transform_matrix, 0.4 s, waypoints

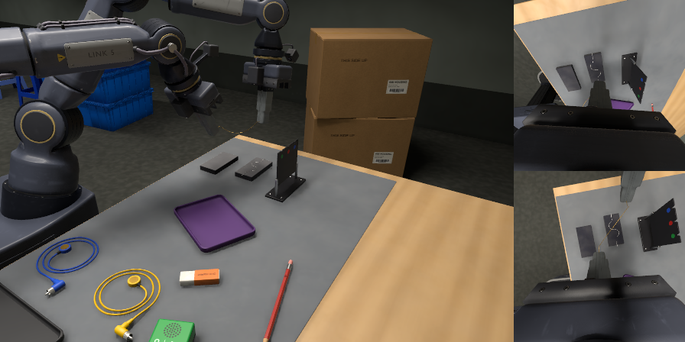R 346 417 924, 5 46 -89, 100 -2 5, 0. L 404 527 932, 6 -20 -98, 98 -16 9, 0. Camera 899 -139 1240, -54 70 -48, 79 61 1
right matrix: -0.007 0.999 0.054 0.346 0.888 -0.018 0.459 0.417 0.460 0.051 -0.887 0.924; gripper: 0.000
left matrix: 0.174 0.983 0.061 0.404 0.966 -0.159 -0.202 0.527 -0.189 0.094 -0.978 0.932; gripper: 0.000

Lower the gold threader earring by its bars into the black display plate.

right matrix: 0.062 0.987 0.147 0.460 0.701 -0.148 0.697 0.453 0.710 0.060 -0.701 0.938
left matrix: 0.424 0.900 0.102 0.556 0.886 -0.389 -0.253 0.502 -0.188 0.198 -0.962 0.951
